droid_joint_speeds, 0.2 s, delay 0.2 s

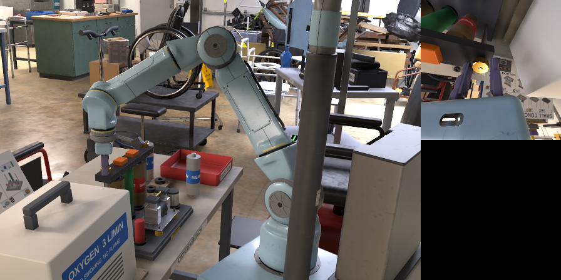R joints 1 32 36 97 -40 68 -26, 527 203 242, -1 0 -100, -75 66 1, 34. Torso joints 497. Base. Camera -420 925 735, 59 -74 -32, -77 -64 4

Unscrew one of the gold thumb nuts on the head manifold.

[-0.22, 0.00, -0.36, -0.11, 0.24, -0.01, 1.93, 0.53, -0.003, 0.000, 0.000, 0.00]
